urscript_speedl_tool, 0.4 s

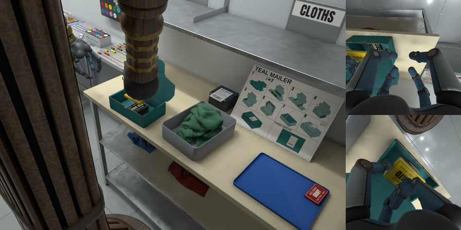R -138 741 1108, 1 100 -1, -76 1 65, 105, tips 0 -56 179, -26 0 112, 0 69 180, 16 0 145. L -383 682 1214, 35 93 15, -93 35 -2, 50, tips 0 35 179, 35 0 178, 0 -35 179, -35 0 179. Base. Camera 1733, 2 61 79, 100 -4 0

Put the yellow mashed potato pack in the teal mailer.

speedl(in_tool([-0.046, 0.082, 0.023, 0.00, 0.00, 0.00]), a=5) # right
rq_move(137) # right
set_thumb([0.000, 0.000, 0.000]) # right
set_index([0.000, 0.000, 0.000]) # right
set_middle([0.000, 0.000, 0.000]) # right
set_ring([0.000, 0.000, 0.000]) # right
speedl(in_tool([0.000, 0.000, 0.001, 0.00, 0.00, 0.00]), a=5) # left
rq_move(190) # left
set_thumb([0.000, 0.000, 0.000]) # left
set_index([0.000, 0.000, 0.000]) # left
set_middle([0.000, 0.000, 0.000]) # left
set_ring([0.000, 0.000, 0.000]) # left
set_base([0.000, 0.000, 0.000])
